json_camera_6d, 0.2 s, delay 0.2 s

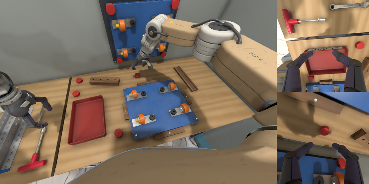R 6 -171 675, -21 24 95, -87 41 -29, 53, tips 0 -35 146, 0 34 147. L -392 102 427, -1 58 81, -21 -80 57, 53, tips 0 35 146, 0 -35 146. Base. Camera 551, 0 -58 -81
{"right": {"position": [0.006, -0.171, 0.675], "rotation": [0.454, 0.882, -0.123, -0.866, 0.405, -0.293], "gripper": 0.053, "thumb": [0.000, -0.035, 0.146], "index": [0.000, 0.034, 0.147]}, "left": {"position": [-0.392, 0.102, 0.427], "rotation": [-0.977, 0.171, -0.129, -0.214, -0.796, 0.566], "gripper": 0.053, "thumb": [0.000, 0.035, 0.146], "index": [0.000, -0.035, 0.146]}, "base": [0.000, 0.000, 0.000]}

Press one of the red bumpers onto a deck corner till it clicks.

{"right": {"position": [-0.012, -0.151, 0.720], "rotation": [0.372, 0.920, -0.124, -0.912, 0.336, -0.237], "gripper": 0.053, "thumb": [0.000, -0.035, 0.145], "index": [0.000, 0.034, 0.147]}, "left": {"position": [-0.392, 0.102, 0.427], "rotation": [-0.977, 0.172, -0.128, -0.214, -0.796, 0.566], "gripper": 0.053, "thumb": [0.000, 0.034, 0.145], "index": [0.000, -0.034, 0.146]}, "base": [0.000, 0.000, 0.000]}
